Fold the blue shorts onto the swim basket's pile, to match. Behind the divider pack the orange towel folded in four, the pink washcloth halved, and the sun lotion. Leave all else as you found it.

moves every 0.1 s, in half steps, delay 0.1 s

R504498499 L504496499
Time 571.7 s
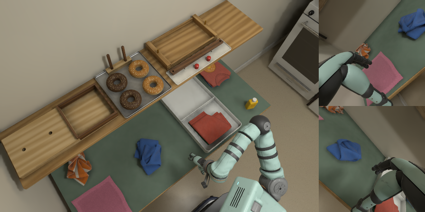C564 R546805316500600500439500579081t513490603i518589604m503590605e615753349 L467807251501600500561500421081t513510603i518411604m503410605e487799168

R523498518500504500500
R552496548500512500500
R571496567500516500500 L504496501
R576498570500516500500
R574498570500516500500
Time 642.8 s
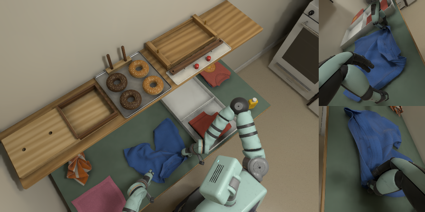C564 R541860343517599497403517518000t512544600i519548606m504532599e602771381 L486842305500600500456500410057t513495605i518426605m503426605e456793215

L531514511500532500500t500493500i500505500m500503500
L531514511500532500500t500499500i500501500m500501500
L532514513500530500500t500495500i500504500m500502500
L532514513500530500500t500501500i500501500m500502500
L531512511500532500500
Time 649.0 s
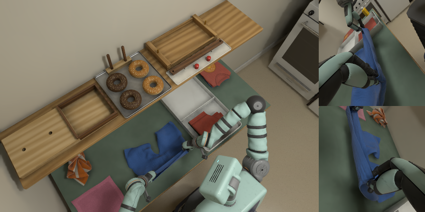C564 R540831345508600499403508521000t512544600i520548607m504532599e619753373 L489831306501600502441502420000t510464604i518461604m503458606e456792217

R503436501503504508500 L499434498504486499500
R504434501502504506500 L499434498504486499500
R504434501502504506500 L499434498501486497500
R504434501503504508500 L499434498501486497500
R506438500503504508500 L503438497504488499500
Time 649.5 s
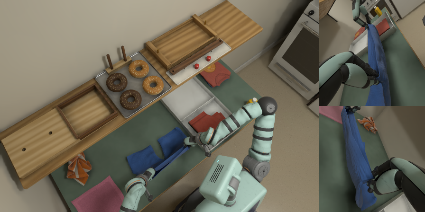C564 R539814345501600500403501524000t512544600i520548607m504532599e628747368 L488814306503600505451505413000t510464604i518461604m503458606e458785215

R509442495503504508500e523502499 L504442494506490498500
R511444494504504505500e518508504 L506442492506492498500
R509444495502506506500e515506501 L505442490506492498500
R509444495503506508500e515506501 L503442491508492497500
R509442495503504508500e513506502 L504442492508492497500
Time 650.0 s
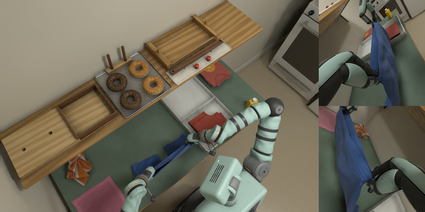C564 R541798344494600502404494528000t512544600i520548606m504532599e633748368 L490798304504599510459511409000t510464604i518461604m503458606e460780212

R508442493503504508500e509504501 L506442492506492498500
R509444495503506508500e506504500 L505442490506492498500
R509444495502506506500e507498496 L505444490508492497500
R509444495504506505500e505496496 L504444492508492497500
R509442495504506507500e502500499 L504442492506492498500
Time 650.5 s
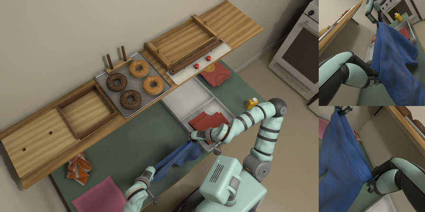C564 R542783342488599504406487532000t512544600i520548606m504532599e636748367 L491783303506598517466518408000t510464604i518461604m503458606e461778213

R509446495503504508500e501502502 L506446492506492498500
R508466497 L504466494504494499500
R506486500501502502500
hold
hold
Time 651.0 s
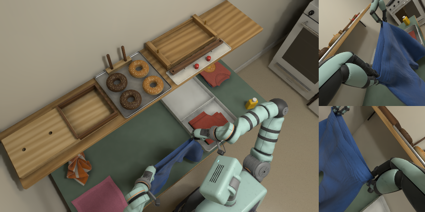C564 R543775341484599506407483534000t512544600i520548606m504532599e636747367 L492775301506598520470521407000t510464604i518461604m503457606e460777214

hold
hold
hold
hold
Li495524485
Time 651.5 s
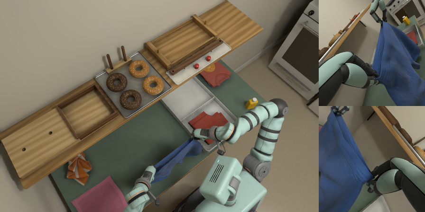C564 R543775341484599506407483534000t512544600i520548606m504532599e636747367 L492775302506598520470521407000t510464604i518461604m503457606e460777214

hold
hold
hold
hold
hold
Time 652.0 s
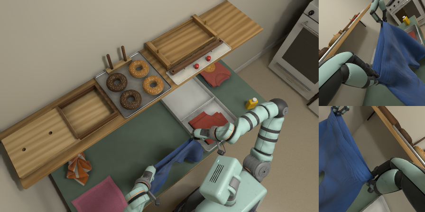C564 R543775341484599506407483534000t512544600i520548606m504532599e636747367 L492775302506598520470521407000t509464604i518462604m503457606e460777214

hold
hold
hold
hold
hold
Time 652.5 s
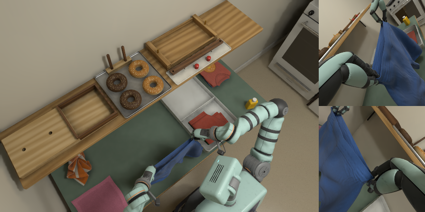C564 R543775341484599506407483534000t512544600i520548606m504532599e636747367 L492775302506598520470521407000t509464604i518462604m503457606e460777214

hold
R496510512 L492510509
R488522521 L485522520
R485528526 L485528524
R485530526500502500500 L485528524498498501500
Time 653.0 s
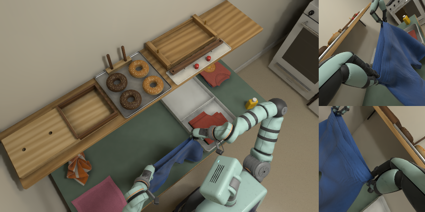C564 R541778343484599506407483534000t512544600i520548606m504532599e634749369 L490778304506598520470521407000t509464604i518462604m503457606e459779216

R487528523 L484528522
R487528523 L484530522500498500500
R479540532 L478538530
R472552543 L470550542500496500500
R468556551500502500500 L465558547
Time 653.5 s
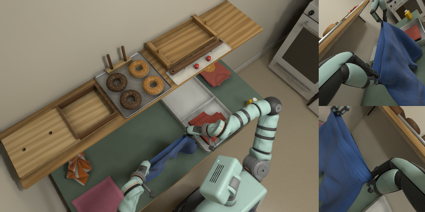C564 R535788351484599506408483534000t512544600i520548606m504532599e630754373 L484788312507598520471521407000t509464604i518462604m503458606e456783220

R468556551 L465558547501496502500t509464477
R470556548501502502500 L466556545501494502500
R471556547 L468554544
R471556547503502501500 L468554544501496502500
R470558548 L466556545501494502500
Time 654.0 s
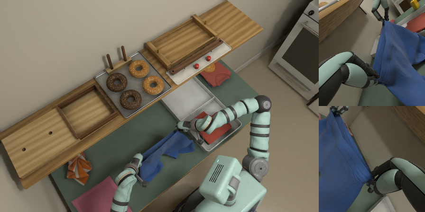C564 R525804364484599506408483535000t512544600i520548606m504532599e623763380 L474804325506598520474521406000t509464604i518462604m503458606e452793228

R468558551500504500500 L464558545
R470558550 L466558545501496502500
R470558548e472534516 L466556545501494502500
R470556548 L466556545
R472556549 L466556545501496502500
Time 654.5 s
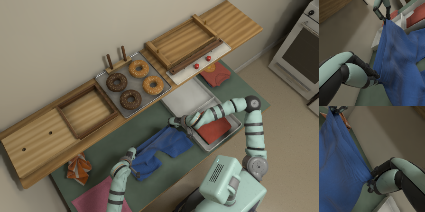C564 R515820377484599506408483536000t512544600i520548606m504532599e615772384 L464820337506598520478521405000t509464604i518462604m503457606e451803238

R472558549503502501500 L466558545501494502500
R470558550 L466556545
R470558550 L466556545501496502500
R472558549500504500500 L466556545501494502500
R473556547 L468556542
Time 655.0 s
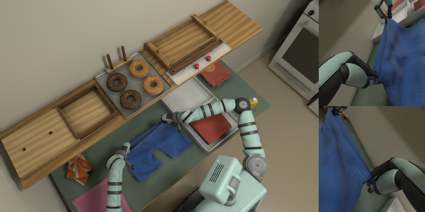C564 R505836389484599506409483537000t512544600i520548606m504532599e606783386 L454836350505598520481521404000t509463604i518462604m503457606e452814249

R479548539503502501500 L473546534501496502500
R485538530503502503500 L481536525503494501500
R488534527503504503500 L484532522
R489534525 L484532520503496501500
R489534525503504501500 L482532521503494501500
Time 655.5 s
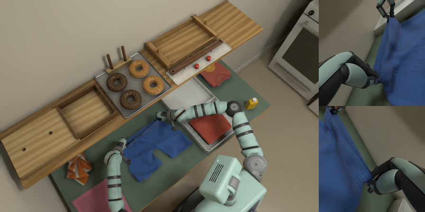C564 R498847398483598507410481539000t512544600i520547606m504532599e599792386 L448848359505598522484522404000t509463604i518462604m503457606e454821257

R488534527503504503500 L482534523503494501500
R488534527e475526496 L484534522
R489534525501504502500 L484532520503496501500
R490526522 L485524518
R492522521 L486520515503498501500
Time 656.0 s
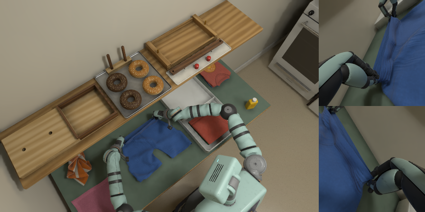C564 R494857405481598508411480540000t512544600i520547606m504532599e594798385 L443857365504597524487524404000t509463604i518463604m503456607e457826263

R494520519 L486518515
R494518519 L488518515
R498512513 L492512509501498502500
L498502501
hold
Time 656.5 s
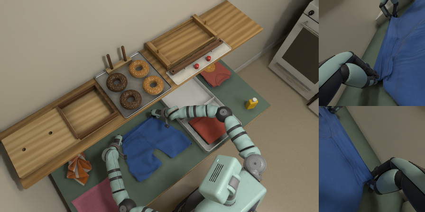C564 R491861409481598508411479541000t512544600i520547606m504532599e590801384 L440862369504597525488526404000t509463604i518463604m503456607e459827267

hold
hold
hold
R505504503
R504504505t504517490i496479489m500503501
